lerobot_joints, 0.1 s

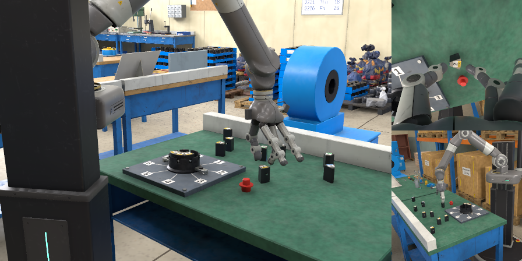R joints 62 44 -1 105 -18 36 76, 288 -491 85, -7 -6 -100, -77 -63 9, 42, tips 0 -34 176, 30 125 157, 0 32 178, -30 124 157. Torso joints 837. Base. Camera -995 -504 512, 95 17 -26, 17 -98 -1
{"j1.pos": 61.8, "j2.pos": 43.8, "j3.pos": -0.9, "j4.pos": 104.6, "j5.pos": -17.7, "j6.pos": 35.7, "j7.pos": 76.2, "grip.pos": 28, "thumb_x.pos": 0.0, "thumb_y.pos": -33.5, "thumb_z.pos": 175.8, "index_x.pos": 30.3, "index_y.pos": 124.8, "index_z.pos": 156.6, "middle_x.pos": 0.0, "middle_y.pos": 31.7, "middle_z.pos": 177.8, "ring_x.pos": -30.3, "ring_y.pos": 124.5, "ring_z.pos": 156.8, "t1.pos": 836.5, "forward.pos": 0.0, "left.pos": 0.0, "turn_left.pos": 0.0}

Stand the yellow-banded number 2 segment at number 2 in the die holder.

{"j1.pos": 61.7, "j2.pos": 45.5, "j3.pos": -1.2, "j4.pos": 104.7, "j5.pos": -17.1, "j6.pos": 33.7, "j7.pos": 76.8, "grip.pos": 23, "thumb_x.pos": 0.0, "thumb_y.pos": -30.5, "thumb_z.pos": 174.8, "index_x.pos": 30.3, "index_y.pos": 123.8, "index_z.pos": 157.6, "middle_x.pos": 0.0, "middle_y.pos": 27.7, "middle_z.pos": 176.8, "ring_x.pos": -30.3, "ring_y.pos": 123.5, "ring_z.pos": 157.8, "t1.pos": 836.4, "forward.pos": 0.3, "left.pos": 0.0, "turn_left.pos": 0.0}
